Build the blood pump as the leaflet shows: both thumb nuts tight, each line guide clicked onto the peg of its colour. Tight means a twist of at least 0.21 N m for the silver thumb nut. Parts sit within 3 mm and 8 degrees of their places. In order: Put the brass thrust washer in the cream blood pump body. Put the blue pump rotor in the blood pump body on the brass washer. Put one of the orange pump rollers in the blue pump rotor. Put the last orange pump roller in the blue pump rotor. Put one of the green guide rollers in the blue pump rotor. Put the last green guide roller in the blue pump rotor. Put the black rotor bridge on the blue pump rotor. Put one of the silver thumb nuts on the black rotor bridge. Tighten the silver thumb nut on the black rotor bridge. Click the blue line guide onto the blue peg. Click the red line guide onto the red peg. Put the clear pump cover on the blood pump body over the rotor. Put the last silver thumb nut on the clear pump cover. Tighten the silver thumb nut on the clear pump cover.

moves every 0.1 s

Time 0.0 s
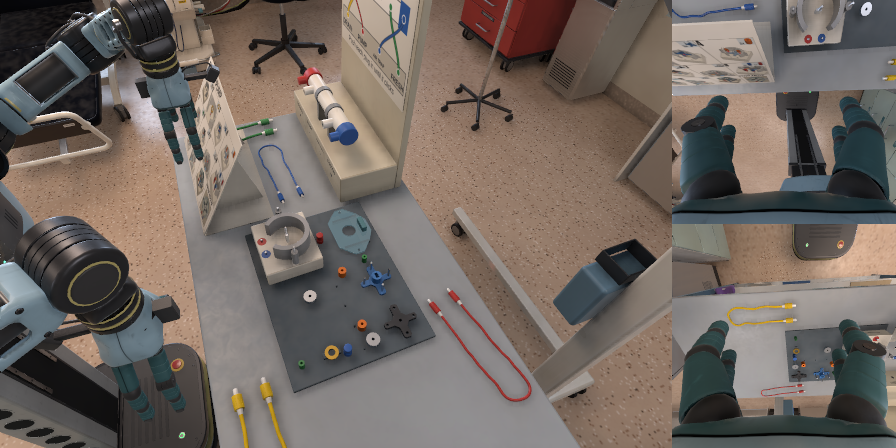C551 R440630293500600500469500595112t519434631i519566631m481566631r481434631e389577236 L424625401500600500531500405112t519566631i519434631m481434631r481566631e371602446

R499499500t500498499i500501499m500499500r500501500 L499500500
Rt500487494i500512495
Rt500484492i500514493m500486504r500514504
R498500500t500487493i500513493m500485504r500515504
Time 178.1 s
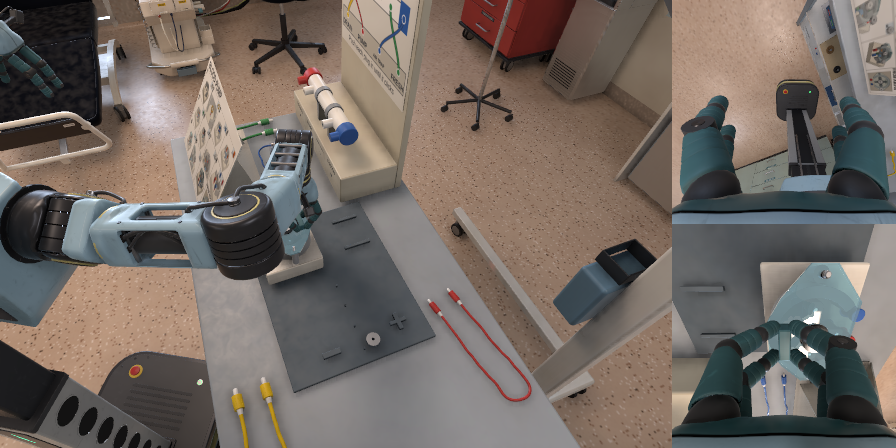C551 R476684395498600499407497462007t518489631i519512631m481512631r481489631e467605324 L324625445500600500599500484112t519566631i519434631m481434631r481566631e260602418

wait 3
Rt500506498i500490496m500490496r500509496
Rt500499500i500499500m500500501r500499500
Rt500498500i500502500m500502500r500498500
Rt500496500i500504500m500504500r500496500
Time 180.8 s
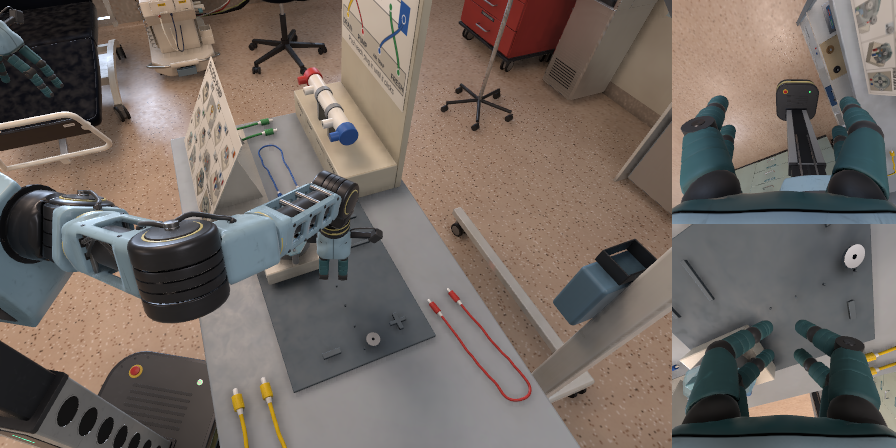C551 R497680358500600499503499400022t518481631i519519632m481519631r481481631e455593303 L324625445500600500599500484112t519566631i519434631m481434631r481566631e260602418

R525519452500457500500
R525520452500456500500
R524520454500458499500
R523519456500460499500
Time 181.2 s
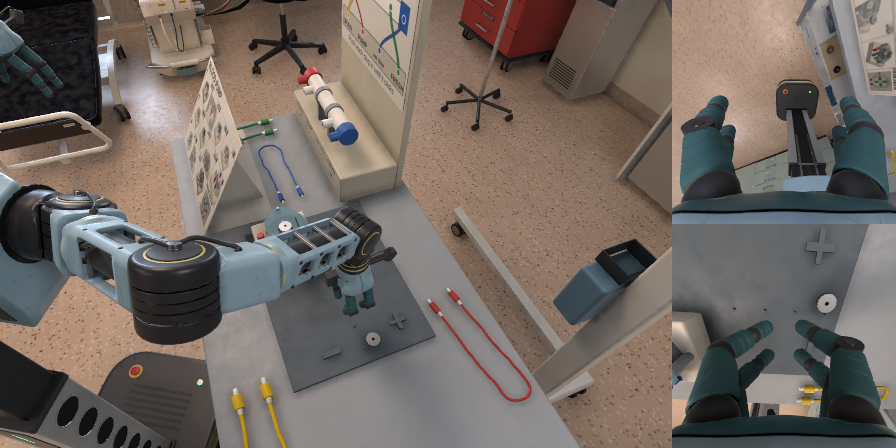C551 R506687343499600500548500412022t518481631i519519632m481519631r481481631e454597299 L324625445500600500599500484112t519566631i519434631m481434631r481566631e260602418

R521517460500463499500
R518516464500467499500
R515514469500471499500
R513513474500476500500e501514496
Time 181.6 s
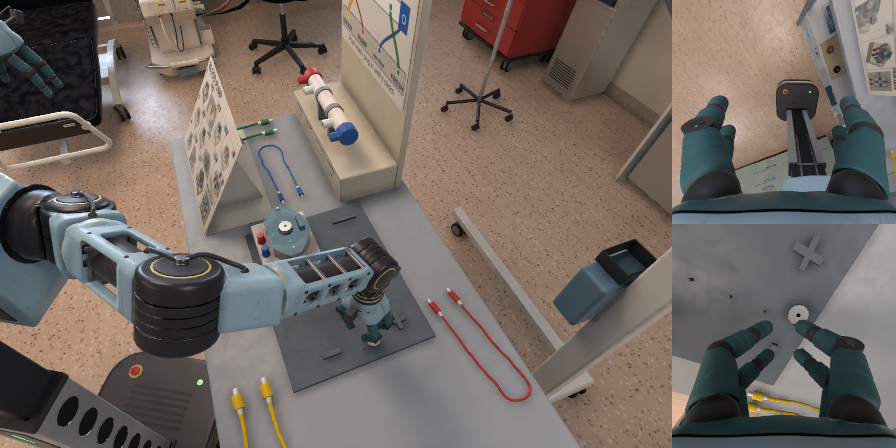C551 R512692332500600500576500435022t518481631i519519632m481519631r481481631e454601297 L324625445500600500599500484112t519566631i519434631m481434631r481566631e260602418

R510512480500481500500
R507513486500487500500
R503511491
hold
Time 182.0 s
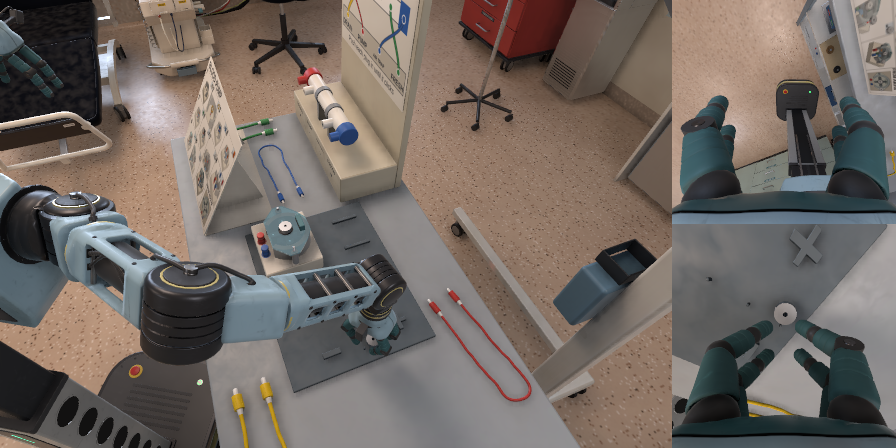C551 R514696328499600500584501446022t518481631i519519632m481519631r481481631e455604297 L324625445500600500599500484112t519566631i519434631m481434631r481566631e260602418

R500502498500499499500
R499500499
hold
hold
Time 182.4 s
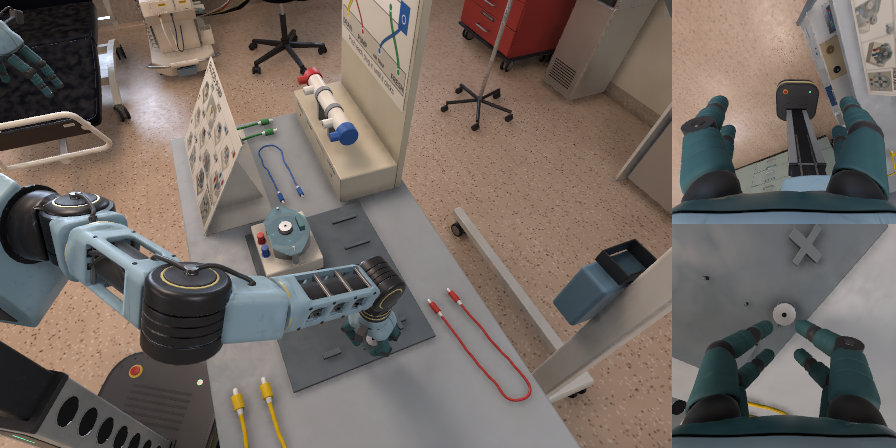C551 R514697327500600500585500447022t518481631i519519632m481519631r481481631e455605297 L324625445500600500599500484112t519566631i519434631m481434631r481566631e260602418

R499504500t500494500i500505500m500505500r500495500
R499510500t500492500i500508500m500508500r500492500
R500515500
R500517500
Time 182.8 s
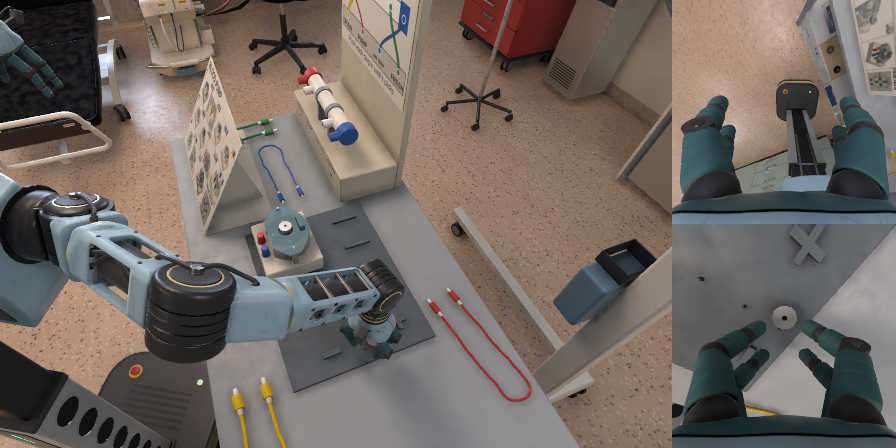C551 R515700328500600500585500447036t518474631i519526632m481526631r481474631e456606297 L324625445500600500599500484112t519566631i519434631m481434631r481566631e260602418

R500516499
R499515499
R499512499
R498509499
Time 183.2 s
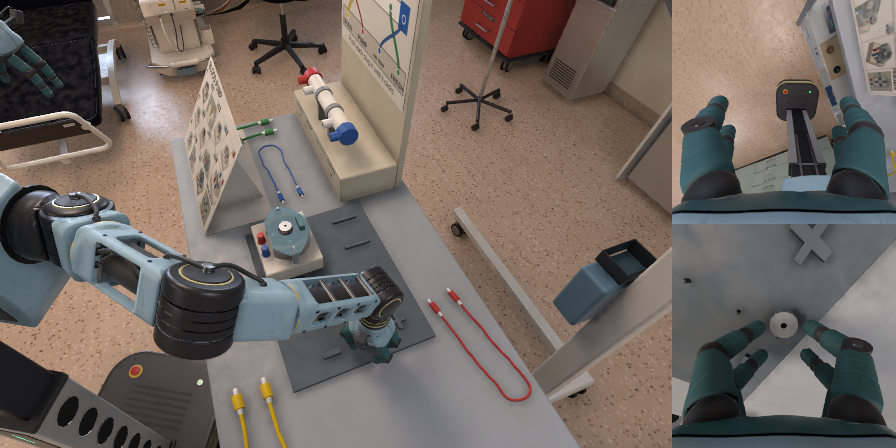C551 R515705328500600500585500447038t518473631i519527632m481527631r481473631e457608299 L324625445500600500599500484112t519566631i519434631m481434631r481566631e260602418

hold
hold
hold
hold
R499500499t500505500i500493500m500494500r500505500
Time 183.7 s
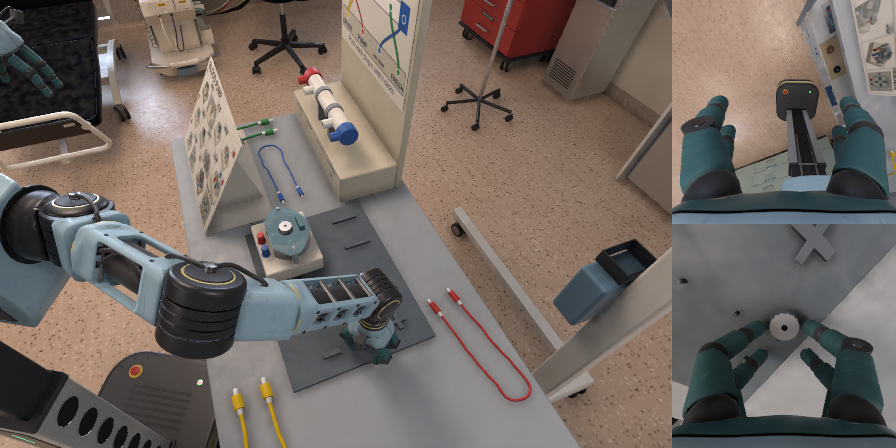C551 R514706328500600500585500447038t518473631i519527632m481527631r481473631e458608299 L324625445500600500599500484112t519566631i519434631m481434631r481566631e260602418

R499501499
Rt500505500m500494500r500505500
R499501500t500505500i500494500m500494500r500505500
Rt500505500r500505500
